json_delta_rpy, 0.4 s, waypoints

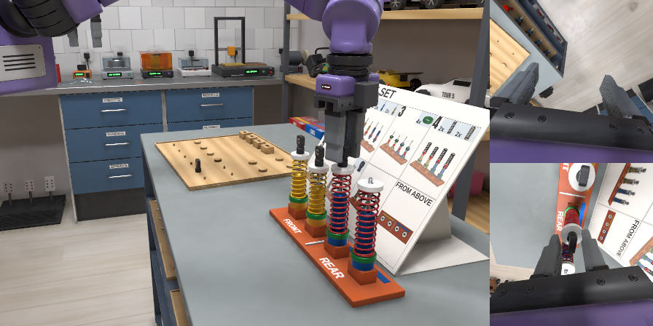R 185 -764 1019, 0 0 -100, 93 -38 0, 32. L 490 166 1153, 0 0 -100, 0 100 0, 94. Base. Camera -474 -966 1220, 82 48 -31, 50 -86 0

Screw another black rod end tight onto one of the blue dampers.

{"right": {"position": {"x": -0.1, "y": -0.2, "z": -0.2}, "rotation": {"roll": 0.0, "pitch": -0.1, "yaw": 62.7}}, "left": {"position": {"x": -0.1, "y": 0.0, "z": 0.1}}, "base": {"forward": -0.2, "left": 0.1, "turn_left": 0.0}}
